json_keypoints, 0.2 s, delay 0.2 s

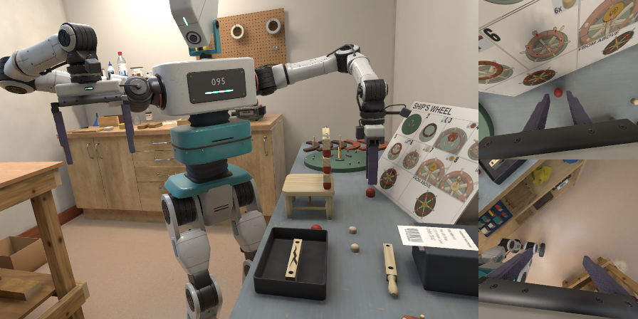R 285 -389 246, 0 0 -100, 0 -100 0, 128. L 477 323 62, 0 0 -100, 72 -70 0, 43. Base. Camera 1090 -437 392, -86 44 -25, 48 87 -9
{"right": {"points": [284.8, -389.1, 365.9, 284.8, -315.2, 245.8, 284.9, -463.2, 245.9]}, "left": {"points": [477.6, 323.1, 181.7, 500.0, 300.9, 61.7, 454.7, 344.9, 61.7]}, "base": [0.0, 0.0, 0.000]}

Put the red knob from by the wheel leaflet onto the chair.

{"right": {"points": [284.8, -389.2, 365.8, 284.8, -315.2, 245.8, 284.9, -463.2, 245.9]}, "left": {"points": [477.0, 322.8, 145.7, 499.5, 300.4, 25.7, 454.2, 344.4, 25.6]}}
